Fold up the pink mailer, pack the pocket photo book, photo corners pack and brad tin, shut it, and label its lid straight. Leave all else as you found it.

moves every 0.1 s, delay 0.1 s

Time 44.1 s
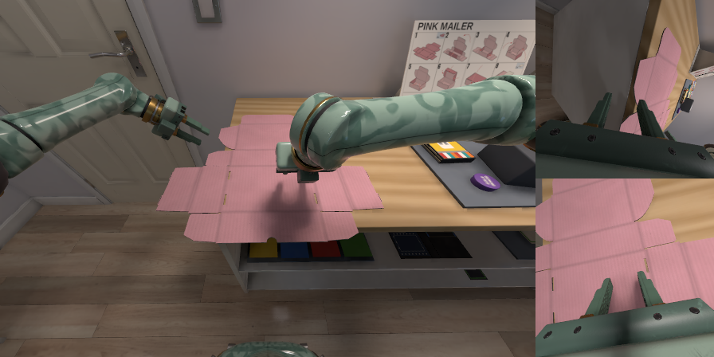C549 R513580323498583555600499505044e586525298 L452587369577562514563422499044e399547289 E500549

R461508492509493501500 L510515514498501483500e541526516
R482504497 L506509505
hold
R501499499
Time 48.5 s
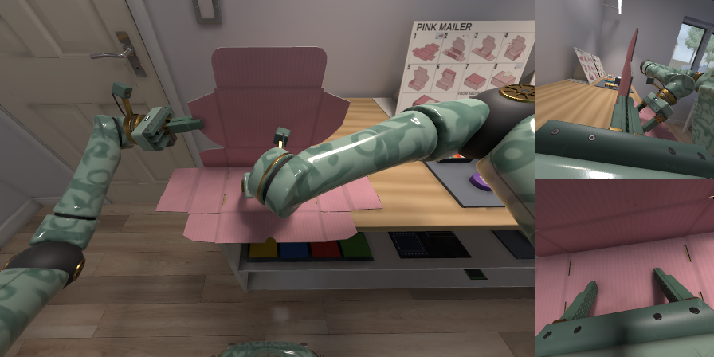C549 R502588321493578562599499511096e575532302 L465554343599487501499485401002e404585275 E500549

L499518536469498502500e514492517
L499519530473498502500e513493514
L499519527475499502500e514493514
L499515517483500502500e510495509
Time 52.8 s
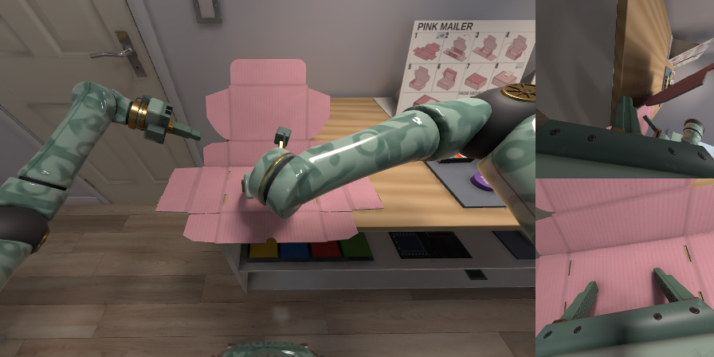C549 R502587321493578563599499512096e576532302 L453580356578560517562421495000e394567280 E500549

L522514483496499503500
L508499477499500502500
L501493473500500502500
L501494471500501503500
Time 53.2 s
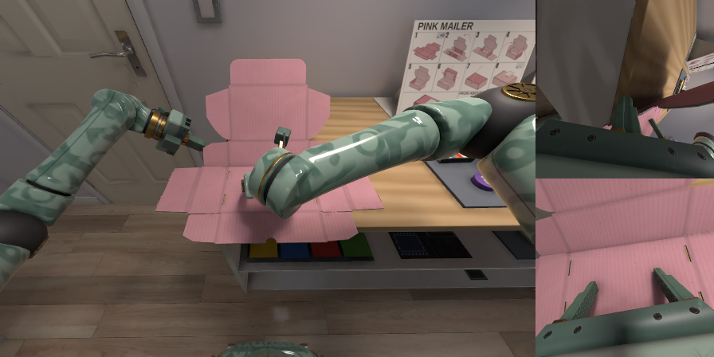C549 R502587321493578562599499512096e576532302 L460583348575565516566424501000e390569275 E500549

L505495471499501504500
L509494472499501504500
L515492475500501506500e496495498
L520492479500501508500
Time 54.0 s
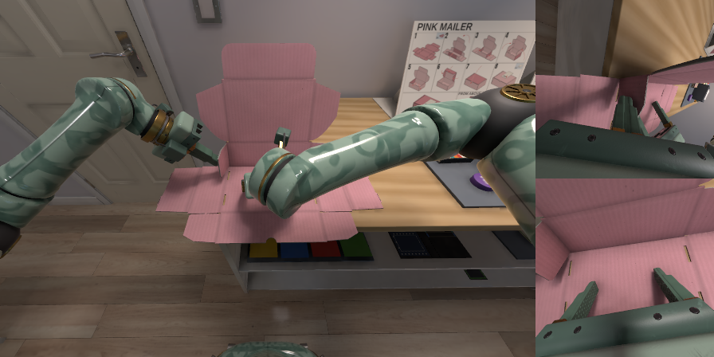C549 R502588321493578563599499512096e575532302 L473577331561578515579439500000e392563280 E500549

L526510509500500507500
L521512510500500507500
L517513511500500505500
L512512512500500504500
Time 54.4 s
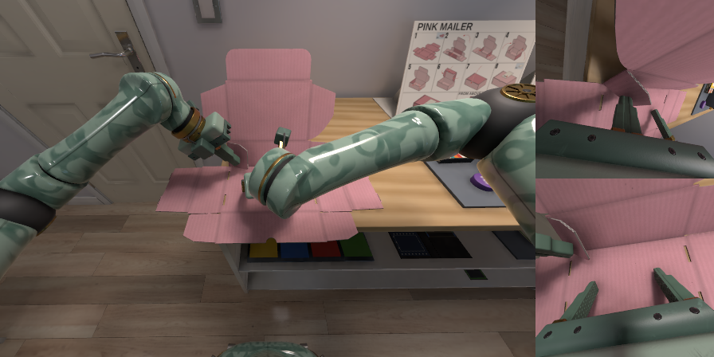C549 R502588321493578563599499512096e575532302 L483582335552584515585447500000e401562287 E500549

L507508509
L502503504
L494494495500500497500
L485486488500500495500
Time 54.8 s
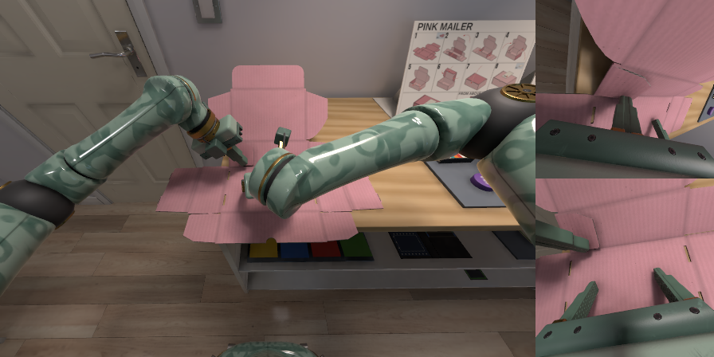C549 R502588321493578563599500512096e575532302 L485584337550585514586449500000e402562288 E500549

L476484488500500494500
L470487492500500493500e474503479
L466493498500500493500
L463496501499500495500
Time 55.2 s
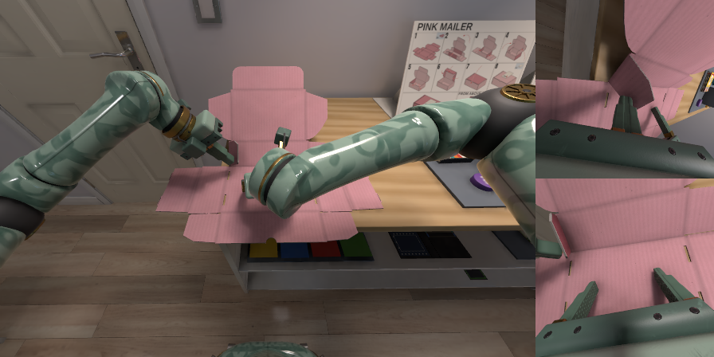C549 R502588321493578563599500512096e576532302 L474578332558580515581441500000e391563279 E500549

L463485502
L467475501500501499500
L480481501
hold
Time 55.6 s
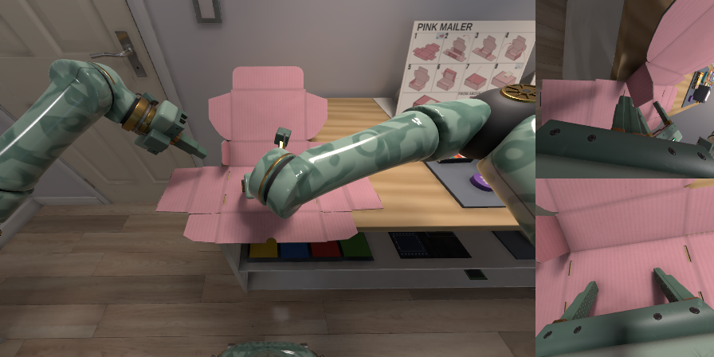C549 R502588321493578563599499512096e576532302 L459571333561578515579438500000e384558274 E500549

L500500501
hold
R503507501497501500500 L501500499501501501540
R508499502489502500500 L505500492506511507540
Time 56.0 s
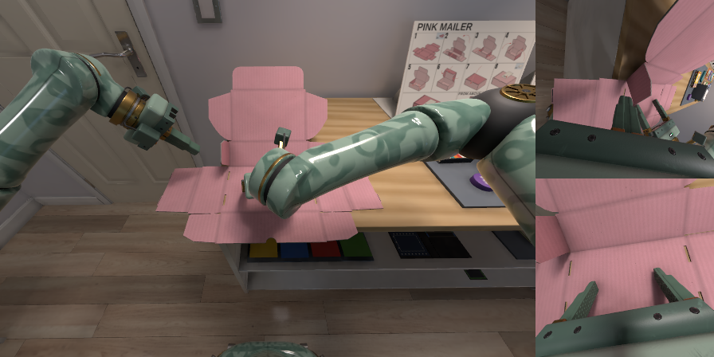C549 R502588321493578562599499512096e576532302 L459570333561578515579438500000e383558274 E500549

R513490503480503499500 L508498485511523512540
R517489503473504499500 L510497480514528515540
R518495502469505499500 L508497479515529515540
R518500502468505498500 L508498480514529515531e510494512
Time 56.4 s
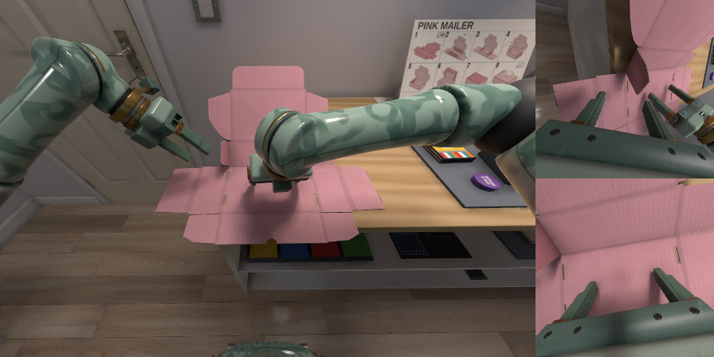C549 R508585322497594535600500507096e582528300 L461569326550586510582456464089e386554277 E500549

R518501502469505498500 L509498481514529516500e511494513
R510505500481503499500 L509497481514528515500
R503510499 L509498480514528515500
R500512499499500500500 L511500478514528516500
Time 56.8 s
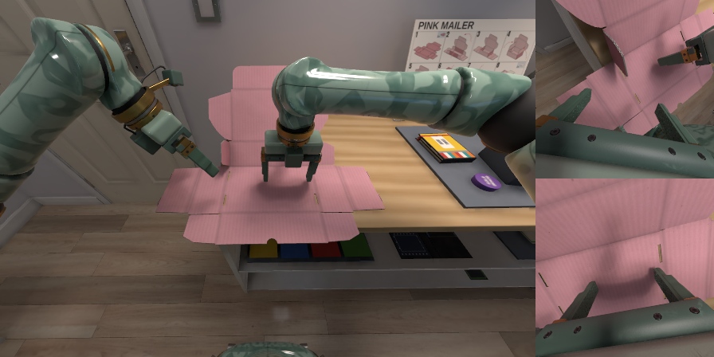C549 R514586322500600500600500501096e582529299 L465568317534593512564486424110e390551282 E500549

R500511500 L515504477514527516500
R501507500 L522511472513526516500
L528519467512523517500e531496522
L533524464512521517500
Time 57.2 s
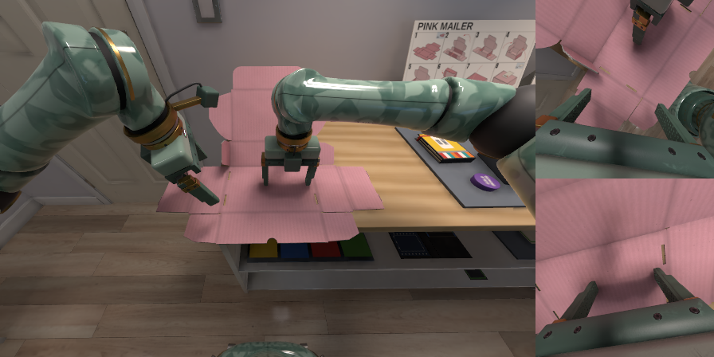C549 R514589323501600500600499501096e582530300 L473571306518596521528516405110e400548290 E500549

L533524466511519515500
L520515478506512509500
L507505492
L500500499500500500500
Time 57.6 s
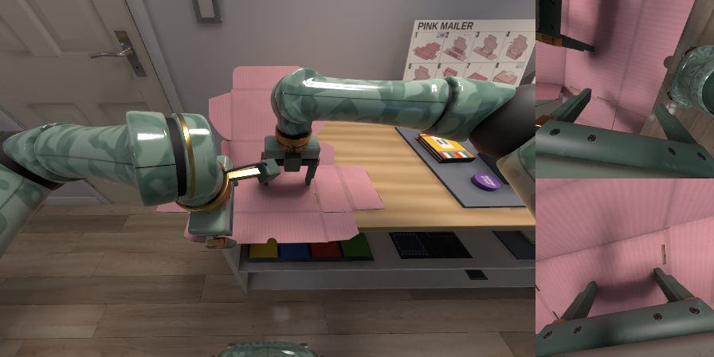C549 R513589322501600500600499501096e581530300 L483579295506595531503531405110e412544297 E500549

L500500500
hold
L500502500
R500507500 L501511500499500500500
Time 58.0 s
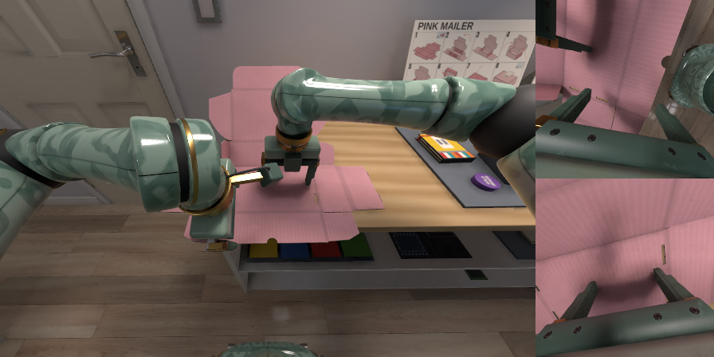C549 R514589322501600500600499501096e582530300 L484579294506595531503531405110e413545297 E500549

R500509500 L503520499e502522498
L502520502e502524496
R501510500 L500515505
L500508508
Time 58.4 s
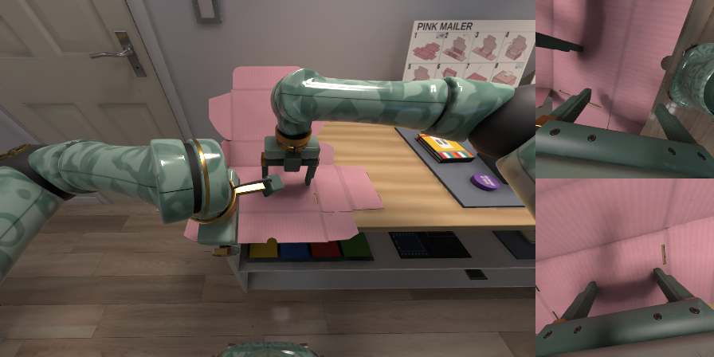C549 R513589323501600500600499501096e581530300 L484587295506595531503530405110e413554296 E500549

L500502509
L500496506
L500491503
L500487504
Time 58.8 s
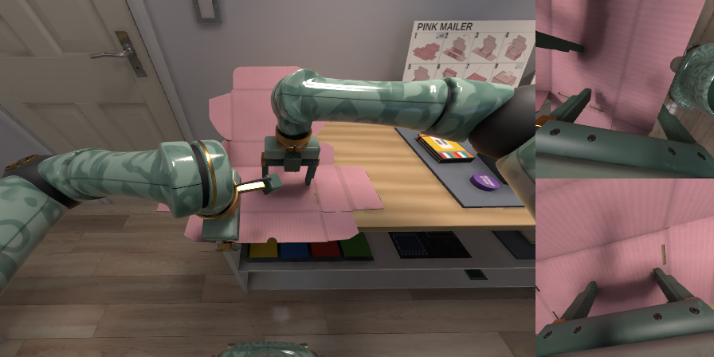C549 R514589323501600500600499501096e581530300 L484587297506595530503530405110e412553296 E500549

L500485506
L500482508
L501479511500499500500e501486503
L501478515498499499500
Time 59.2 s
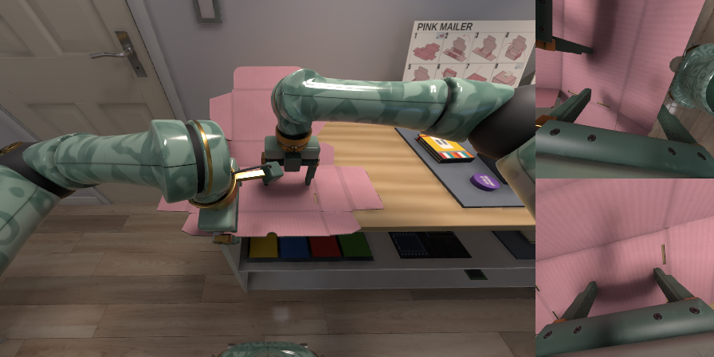C549 R514589323501600500600499500096e582530300 L484580299506595530502530405110e413547297 E500549

L501480519497500499500
L500483524497500500500
L500488527497499500500
L500493529496499499500
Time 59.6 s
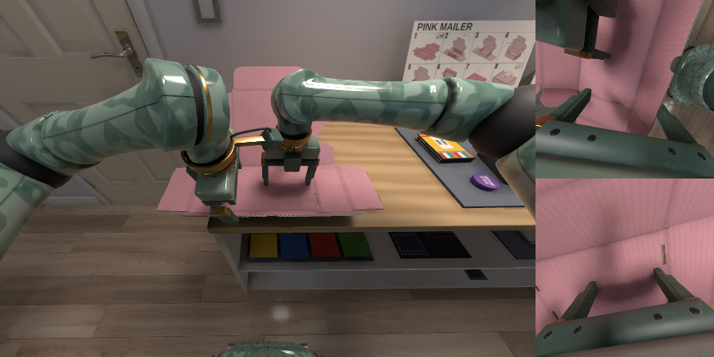C549 R514589323501600500600499500096e581530300 L484573307506597525502525403110e413544297 E500549

L499499529497500499500
L499504528499500500500
L499508526
L500511522
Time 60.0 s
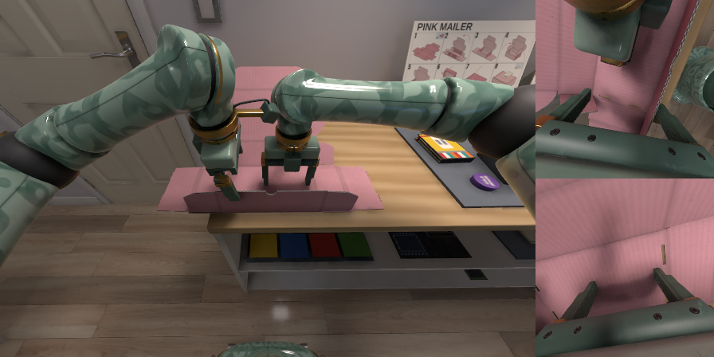C549 R514589323501600500600499500096e581530300 L484573318506598520502519402110e414547298 E500549

L500512517
L500510512
L500506506
L500498498501500500500
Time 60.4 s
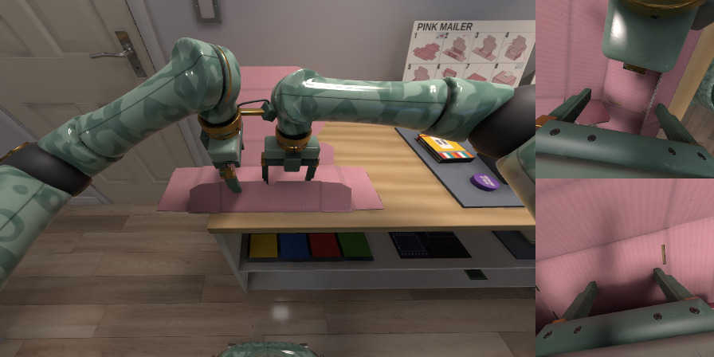C549 R514589323501600500600499500096e581530300 L484576324506598520503520402110e415550297 E500549

L500492490
L501489482
L501489476
L501491470503500500500
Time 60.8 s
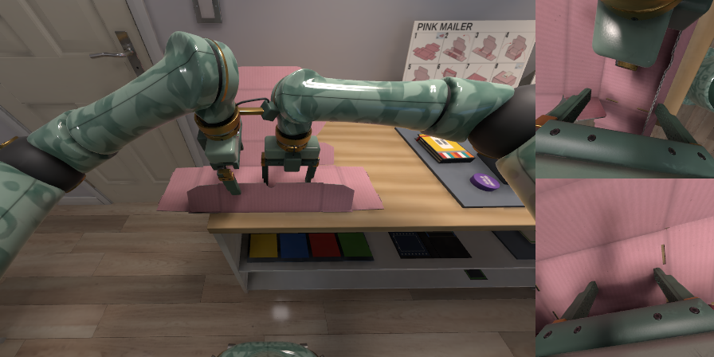C549 R514589323501600500600499500096e582530300 L484573318506598520503520402110e413544297 E500549

L501493468504500500500
L500496478503500500500
hold
L500500499
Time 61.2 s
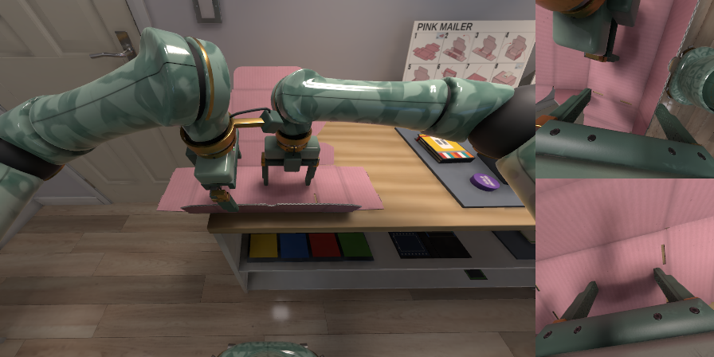C549 R514589323501600500600499500096e581530300 L484570308507596526503525403110e411540297 E500549

hold
hold
hold
L495484497497494499500
L489471495495487498500
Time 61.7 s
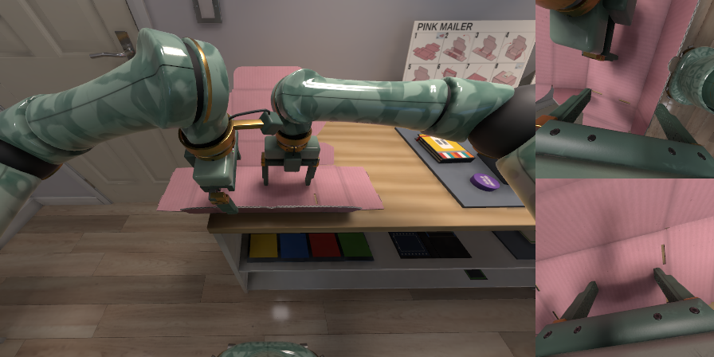C549 R514589323501600500600499500096e581530300 L484570307506597524504524403110e411536297 E500549

L482477496493480496500e483475491
L477493499492474495500e477490488
L474500500491472495500e475494486
L475501500490472495500e475495485
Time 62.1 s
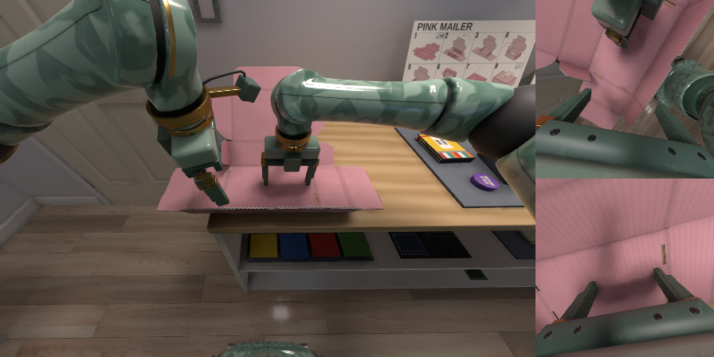C549 R514589323501600500600499500096e582530300 L475562306506598516536513408110e401529292 E500549

L475501500490472495500e475497484
L477500500491474495500
L486500500494484497500
hold
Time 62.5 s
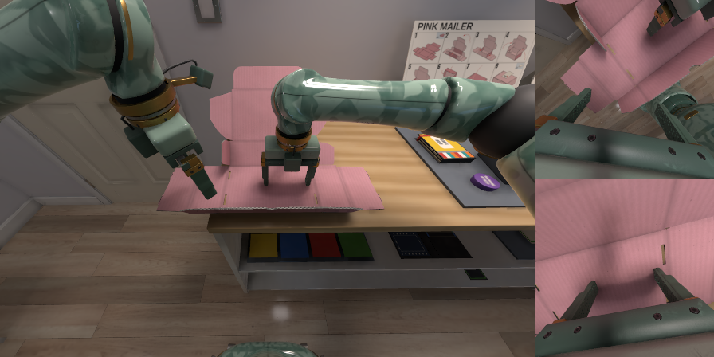C549 R514589323501600500600499500096e582530300 L465562306509599506570498428110e392528285 E500549

hold
hold
L489502500498487500460
L478504500495474500460
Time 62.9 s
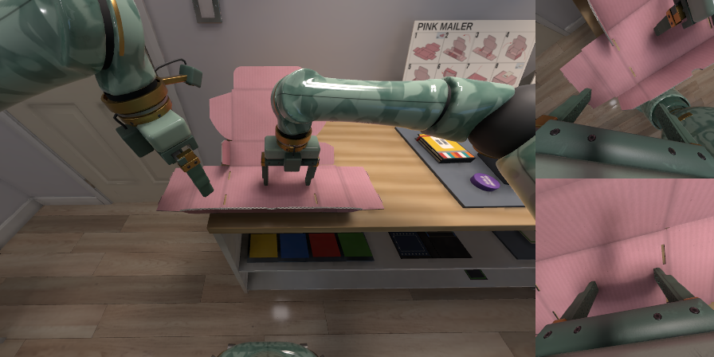C549 R514589323501600500600499500096e581530300 L464562305509600504572497431109e391527284 E500549

L474504499494470499460
L475505497494469499460
L479513488492469500460
L484522478490470500471
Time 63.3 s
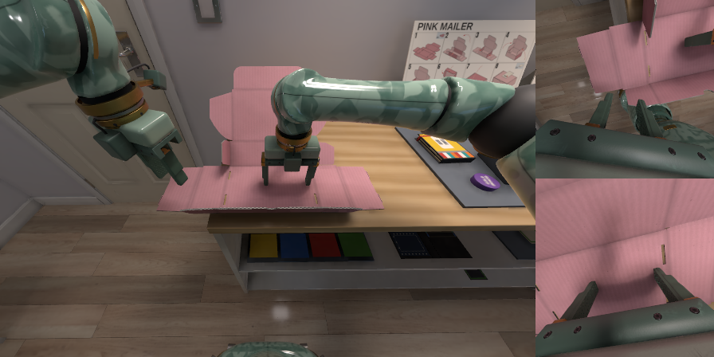C549 R514589323501600500600499500096e582530300 L453565304509600500595491471016e382526275 E500549

L492528470489478498500
L502530467490488497500
L518527477495496496500e500519503
L531523489500499495500
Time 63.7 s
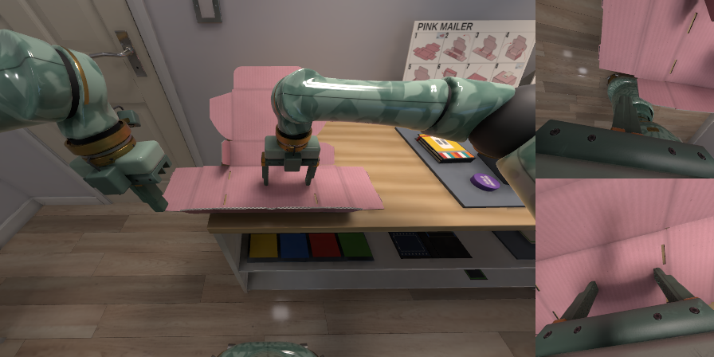C549 R514589323501600500600499500096e582530300 L452577291513598489599487500000e378532272 E500549

R501510499 L529514506507499495500
L519504519511498495500
L507497524508499494500
L502495526503500493500
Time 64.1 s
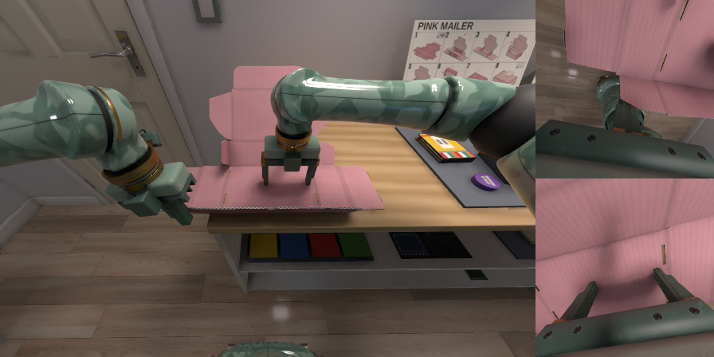C549 R514589323501600500600499500096e582530300 L461581294521598499598479501000e381536275 E500549

L504494527501500492500
L507492526500500491500
L513492523500500491500
L518493520501500491500
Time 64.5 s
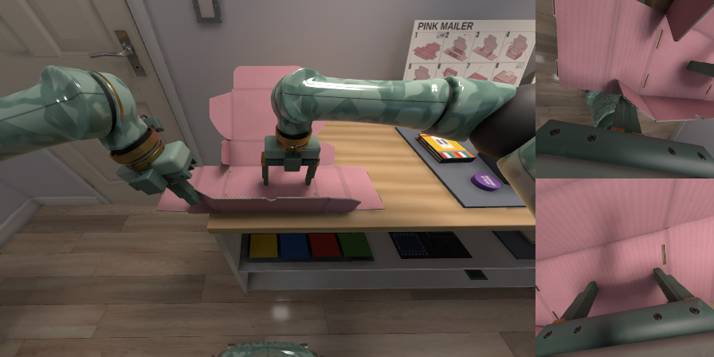C549 R514589323501600500600499500096e582530300 L464578305533594499594467501000e381538276 E500549

L522495515501500492500
L524498510501500493500
L526502504501500494500
L526507500500500494500
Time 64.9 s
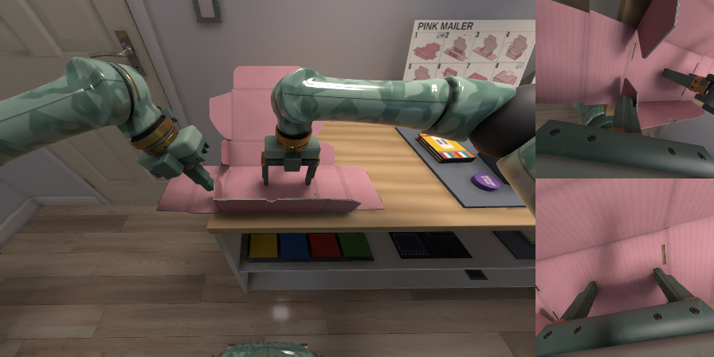C549 R514589323501600500600499500096e582530300 L473577310543590500590457500000e386541280 E500549

L524510495500500495500
L522512491500500495500
L518511488
L513510487
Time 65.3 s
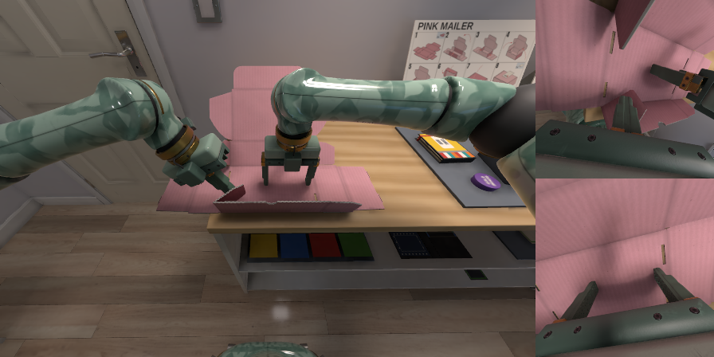C549 R514589323501600500600499500096e582530300 L483581307550587500587450500000e389546283 E500549

L507507491
L502503497
L493494507
L484486515
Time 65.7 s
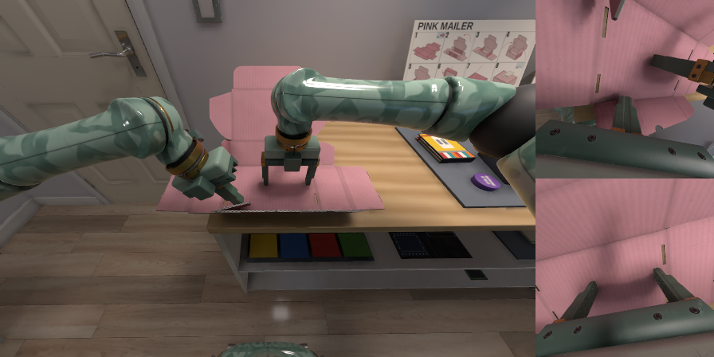C549 R514589323501600500600499500096e582530300 L485583304550587500587450500000e389546283 E500549

L476485514500500502500
L470487509500500504500
L466492500500500505500
L466493495500500505500
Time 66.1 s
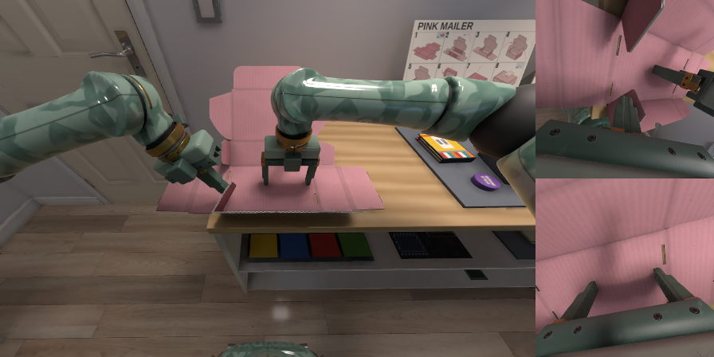C549 R514589323501600500600499500096e582530300 L474577309547588500588453500000e383541277 E500549

L472481505500500509500
L480466519501499513500
L494458524503499516500
L503458521505498517500
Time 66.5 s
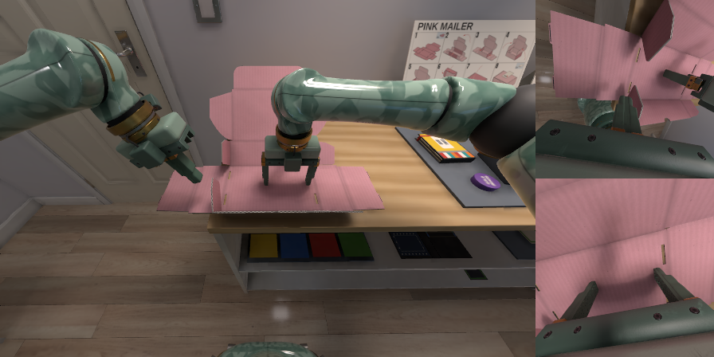C549 R514589323501600500600499501096e582530300 L463566313533594502594467500000e385530279 E500549

L505473512504498511500
L502491505502499504500
L500499502501500501500
L501500501
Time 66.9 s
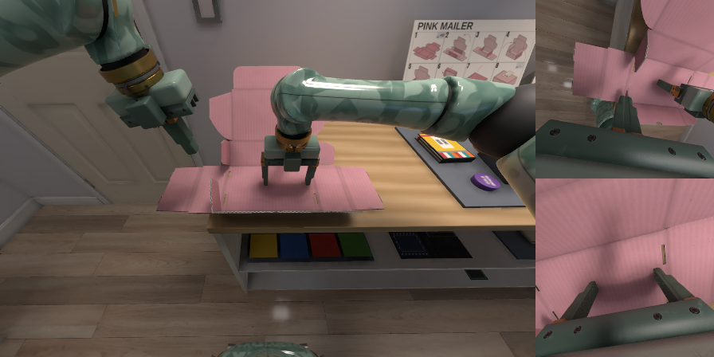C549 R514589323501600500600499500096e582530300 L464557317520598507598479501000e390522283 E500549

hold
hold
R506488499500500501500 L500500501500500500540
R512466499 L504501501499500501540
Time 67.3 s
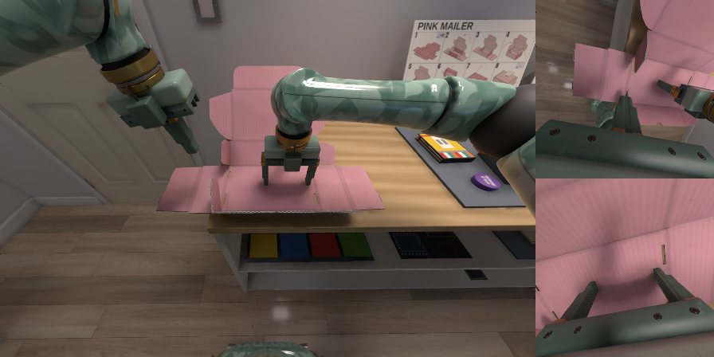C549 R514589322501600500600499501096e582529300 L464557317520598507598480500000e390522282 E500549

R519454497501500502500e520475489 L524500501498500505540
R528456492500500502500e528479485 L544501502497501509540e548484529
R540470490500501503500 L554505503496501512540e562484531
R546481488500500503500 L551512503496500511500
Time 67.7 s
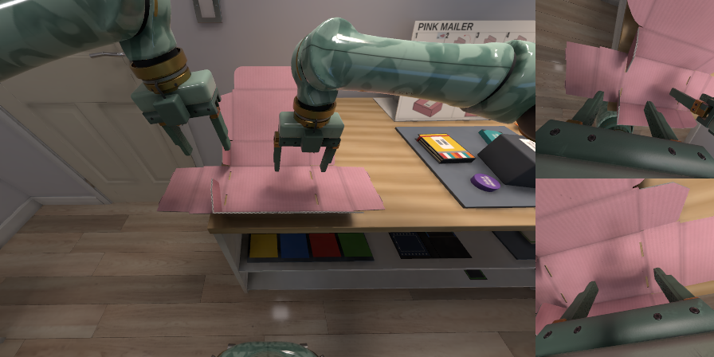C549 R524571321498600500600502500096e595520293 L477558318511599503599489500094e408517292 E500549

R549484486500500503500 L539527502498500508500
R545486485500500503500 L523543501499500505500
R529491491 L510555501
R511497497499500500500 L503555500
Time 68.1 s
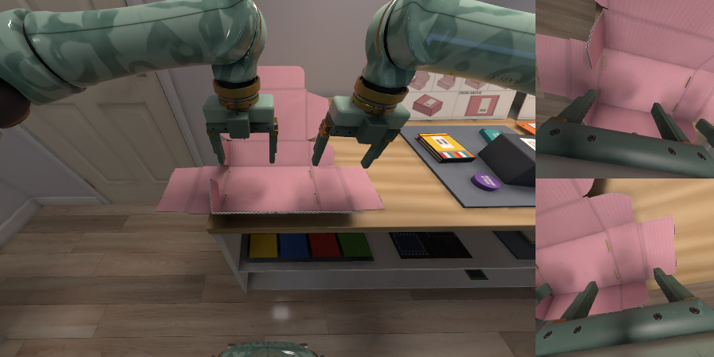C549 R543565315493600501600507500096e611520282 L491572319500600499600500500095e422523299 E500549

L499540500e498531504
L498523499
L500514499501500500500
L500511500
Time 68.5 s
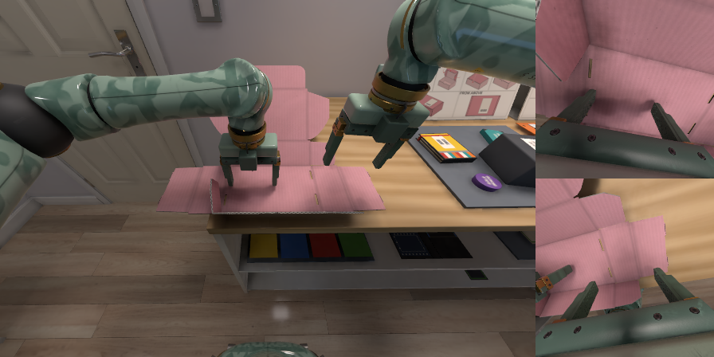C549 R544565315493600500600507500096e611520282 L491586319500600499600500500095e421532300 E500549

R500500499 L500507500
hold
hold
hold
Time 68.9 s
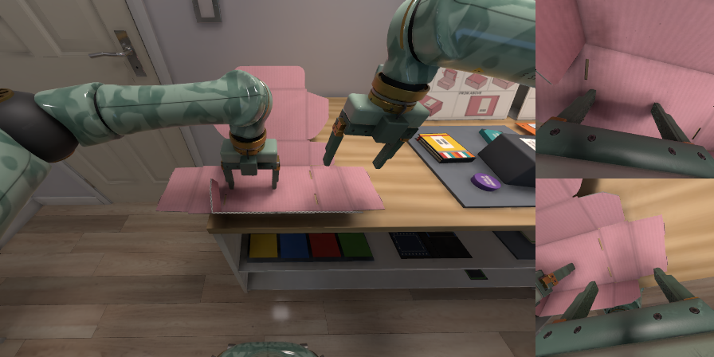C549 R544565315493600500600507500096e611520282 L492588319500600500600500500095e421532300 E500549

hold
R517503484500500501460 L499505499
R532506469499500502460 L499507499
R530513460497499503460 L500508499
R517521458494499502460
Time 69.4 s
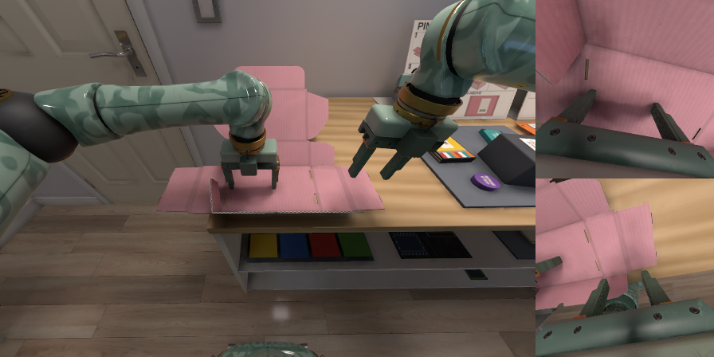C549 R553568304490600499600510500035e622523272 L491588320500600501600500500095e421533300 E500549

R505527459491499502465
R497529462491499503500
R482527474495499504500
R469523488500500505500
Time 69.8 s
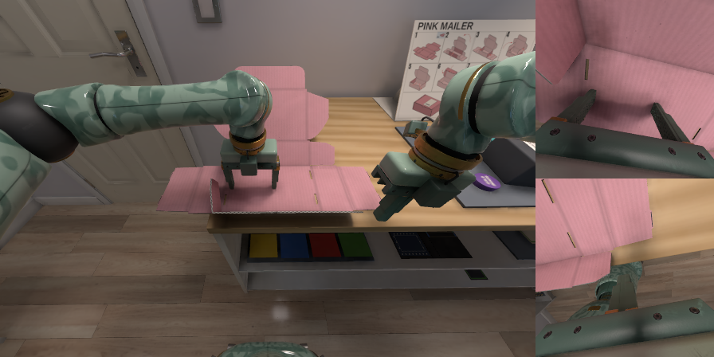C549 R552579289486598489599514500000e626529268 L491588320500600501600500500095e421533300 E500549

R471514508506501506500
R481504525511502506500
R492497529508502506500
R497495528503501507500
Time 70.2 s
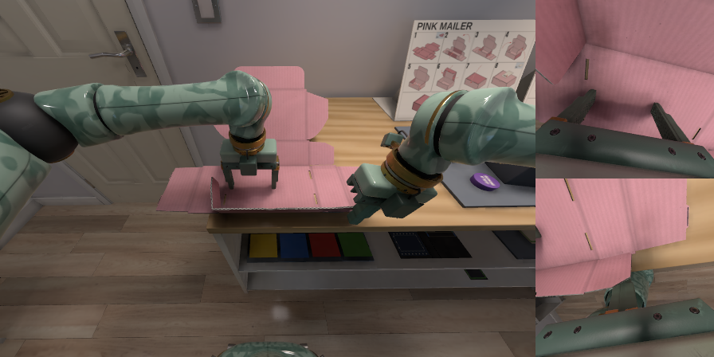C549 R543582295478597499597522500000e623533272 L491588320500600501600500500095e421533300 E500549

R498492527501500508500
R494491525501500509500
R487492522500500509500
R482493520500500509500
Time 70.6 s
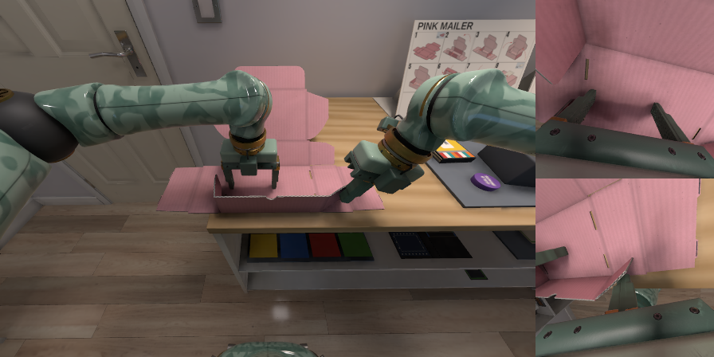C549 R540579306466594499594534500000e623535273 L491588319500600501600500500095e421533300 E500549

R478495514501500509500
R475497509501500508500
R474501504501500506500
R474506500500500505500
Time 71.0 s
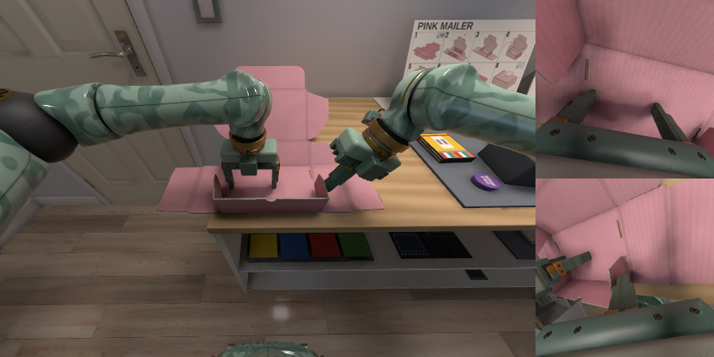C549 R530578310456590500590544500000e618537278 L491588319500600501600500500095e421533300 E500549

R476510495500500505500
R479511491500500505500
R483511488
R487510487
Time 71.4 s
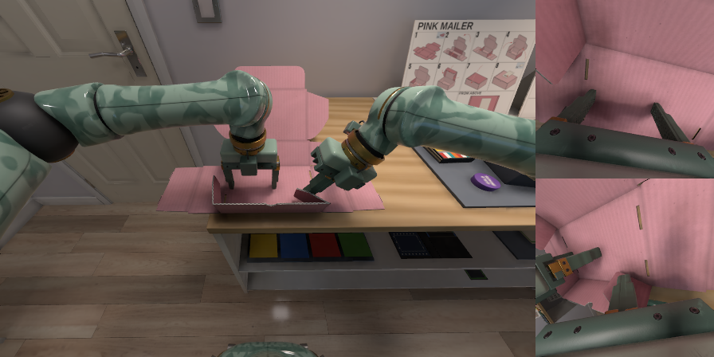C549 R521583306450587500587550500000e615541281 L491588319500600500600500500095e421533300 E500549

R493507490
R498502496
R508493507
R517486516
